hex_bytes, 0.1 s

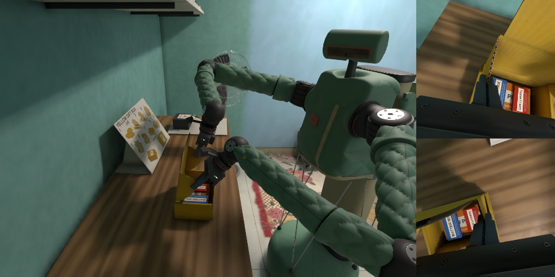R -48 523 907, -34 94 3, 12 1 99, 2. L -49 538 709, -70 72 0, -1 -1 100, 2. Base. Camera 689, 0 44 90, 100 0 0

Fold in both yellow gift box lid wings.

79C8008148128D380CFF17A37F78037F18D57EAFF2800800800
